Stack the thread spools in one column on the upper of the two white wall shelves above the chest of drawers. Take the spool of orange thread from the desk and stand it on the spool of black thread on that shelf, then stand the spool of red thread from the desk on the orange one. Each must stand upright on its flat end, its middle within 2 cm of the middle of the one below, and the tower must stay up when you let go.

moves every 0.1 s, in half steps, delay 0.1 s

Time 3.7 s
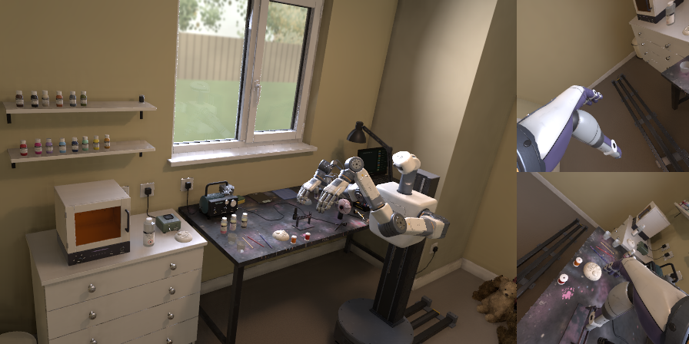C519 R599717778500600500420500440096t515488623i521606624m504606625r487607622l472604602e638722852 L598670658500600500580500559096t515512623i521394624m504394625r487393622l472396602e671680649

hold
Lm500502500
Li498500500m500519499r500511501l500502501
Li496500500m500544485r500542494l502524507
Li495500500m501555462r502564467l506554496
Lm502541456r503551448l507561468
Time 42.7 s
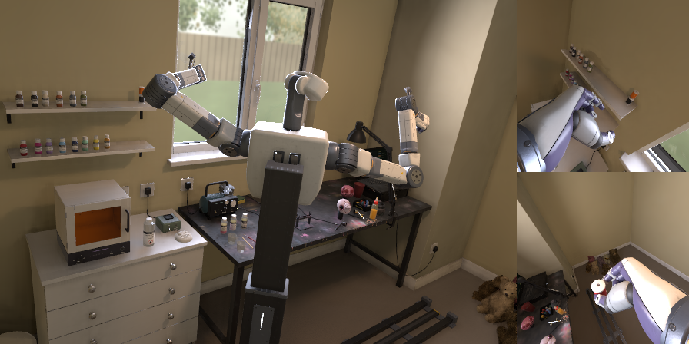C519 R698581717509571570599500487004t516534624i516560625m506545562r490543556l478542551e675622649 L402569726479554581597500524030t515484624i515422626m506456574r490460566l479461559e416555614

hold
L502500500
B499500502
B499500506
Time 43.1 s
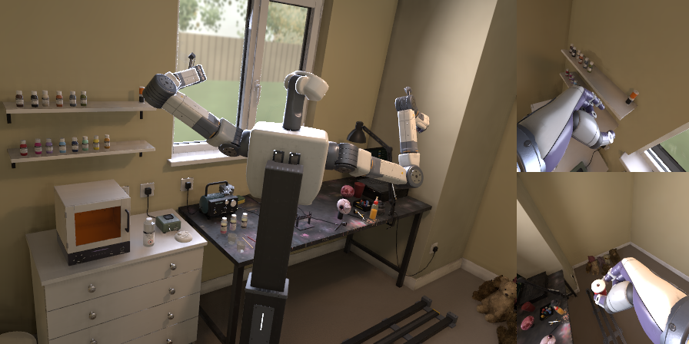C519 R698581717509571570599500487004t516534624i516560625m506545562r490543556l478542551e675622649 L402569726479554581597500524030t515484624i515422626m506456574r490460566l479461559e416555614

B499501513
B498502520
B497503527
R498498498 B497504533
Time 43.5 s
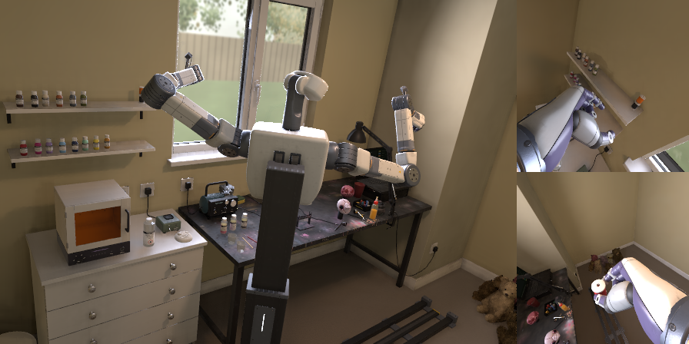C519 R693582723506571571600500492004t516534624i516560625m506545562r490543556l478542551e673622653 L397569719476554580596500529030t515484624i515422626m506456574r490460566l479461559e416555609

B497504539
B496505545
B495506551
B494508555
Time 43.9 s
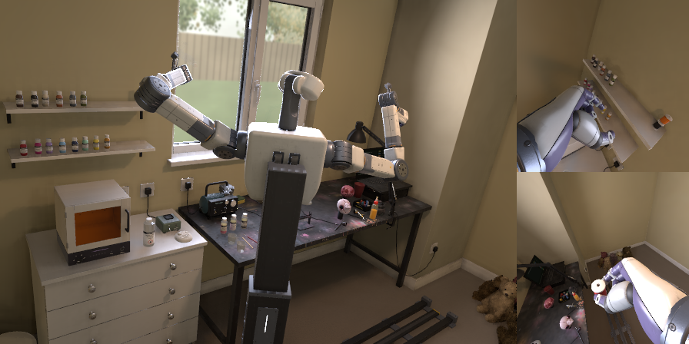C519 R676581739497571571600500504004t516534624i516560625m506545562r490543556l478542551e665622666 L383569700466554577592500540030t515484624i515422626m506456574r490460566l479461559e415555594

B494509561
B495510566
R496498499 B495511570
B494512574
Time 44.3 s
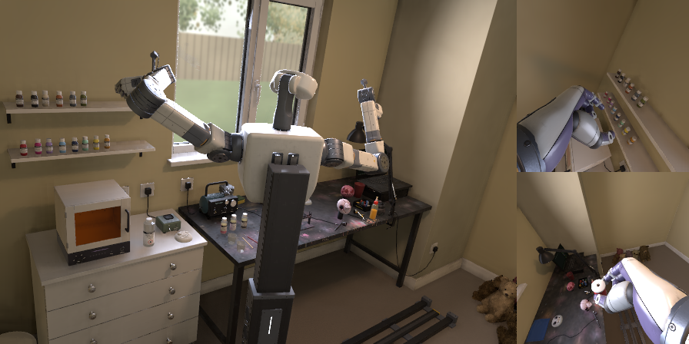C519 R646581760485571569598500522004t516534624i516560625m506545562r490543556l478542551e650622686 L365569667453554570583500556030t515484624i515422626m506456574r490460566l479461559e416555571

B494513578
B495514581
B496515584
B497516585
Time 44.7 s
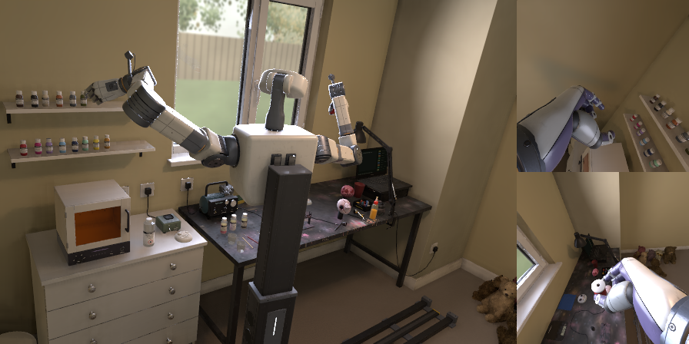C519 R609581776471571565591500541004t516534624i516560625m506545562r490543556l478542551e624622706 L352569630440554559570500571030t515484624i515422626m506456574r490460566l479461559e422555541

B498517585
B499518587
B499518588
B500517586
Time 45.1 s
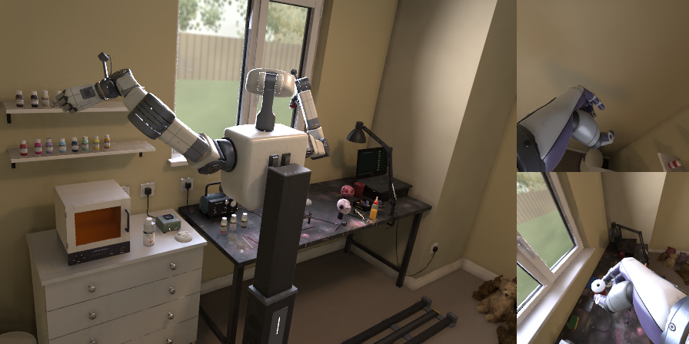C519 R549582787454571554576500565004t516534624i516560625m506545562r490543556l478542551e589622723 L345569574426554539547500588030t515484624i515422626m506456574r490460566l479461559e435555512

B502516586
B503516585
B504516584
B505514580
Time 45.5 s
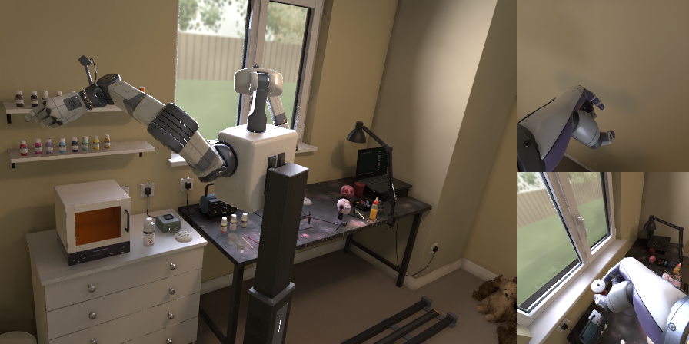C519 R495581783442571540557500582004t516534624i516560625m506545562r490543556l478542551e550622731 L351569525418554519523500597030t515484624i515422626m506456574r490460566l479461559e455555489

B505513579
B505513576
B506512572
B507510568
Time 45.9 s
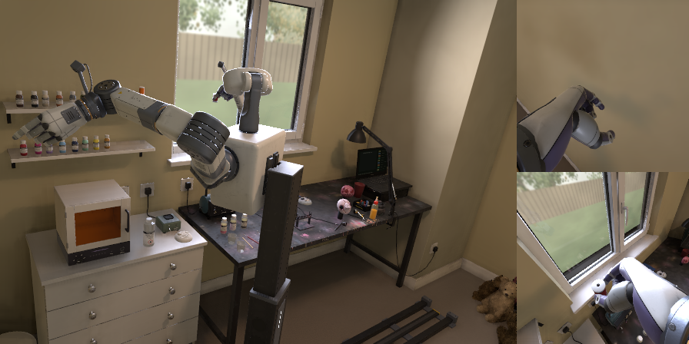C519 R448581770434571526537500593004t516534624i516560625m506545562r490543556l478542551e512622731 L366569486416554500501500600030t515484624i515422626m506456574r490460566l479461559e476555473

B506508563
B505507557
B505506552
B505506548
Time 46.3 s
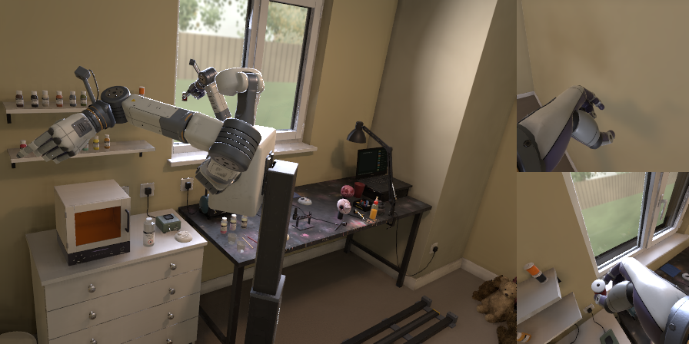C519 R413581753431571514520500598004t516534624i516560625m506545562r490543556l478542551e482622727 L383569459417554485482500598030t515484624i515422626m506456574r490460566l479461559e494555466

B504505542
B504503536
B503502529
B502502522
